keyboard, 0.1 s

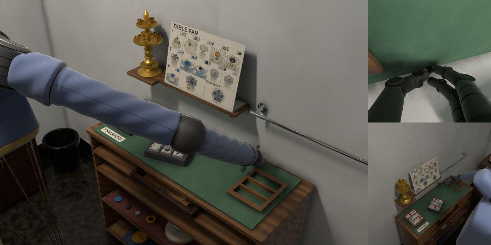R 309 1205 1512, 16 57 81, -80 -40 44, 0, tips 0 -12 176, 15 16 179, -15 6 176. Base. Camera 1238, -1 56 83, 100 1 0

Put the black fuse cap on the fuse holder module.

> r1 s1 x1 middle 0 1 0
